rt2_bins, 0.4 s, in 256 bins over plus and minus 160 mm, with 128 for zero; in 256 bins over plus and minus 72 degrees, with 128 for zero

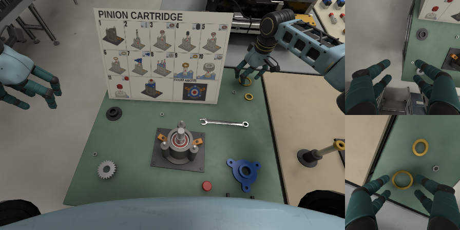R 583 -319 31, 0 0 -100, -37 93 0, 51, tips 18 -34 131, 19 33 130, -19 34 131, -19 -34 131. L 361 307 217, -1 0 -100, 0 -100 0, 48, tips 19 32 131, 19 -32 131, -19 -32 131, -19 32 131. Base. Camera 120 -2 544, 49 -1 -87, -3 -100 0

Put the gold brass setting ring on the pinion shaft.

0 128 128 121 128 128 128 139 128 128 128 128 128 128 128 128 128 128 128 128 128 128 128 128 128 128 144 128 128 128 128 128 128 128 128 128 128 128 128 128 128 128
